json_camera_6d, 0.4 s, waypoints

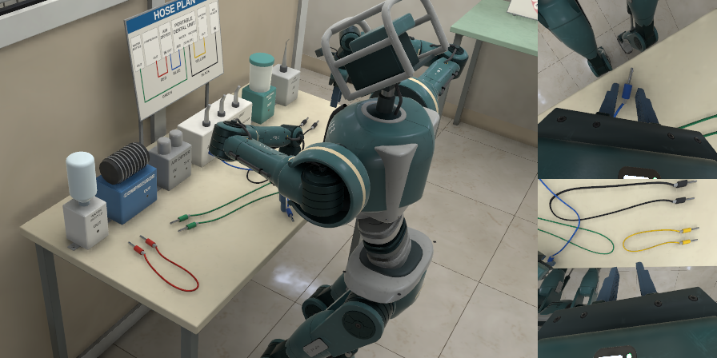R 206 -242 2027, -14 80 59, 35 -52 78, 31. L 61 80 1896, 1 96 27, -96 8 -25, 30. Base. Camera 1977, 8 -81 -57
{"right": {"position": [0.206, -0.242, 2.027], "rotation": [-0.928, -0.312, 0.205, 0.347, -0.519, 0.782], "gripper": 0.031}, "left": {"position": [0.061, 0.080, 1.896], "rotation": [0.268, 0.253, -0.930, -0.963, 0.084, -0.255], "gripper": 0.030}, "base": [0.000, 0.000, 0.000]}

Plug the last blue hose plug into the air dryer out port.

{"right": {"position": [0.206, -0.242, 2.027], "rotation": [-0.928, -0.312, 0.205, 0.347, -0.519, 0.782], "gripper": 0.031}, "left": {"position": [0.061, 0.090, 1.903], "rotation": [0.267, 0.255, -0.929, -0.963, 0.083, -0.254], "gripper": 0.030}, "base": [0.000, 0.000, 0.000]}
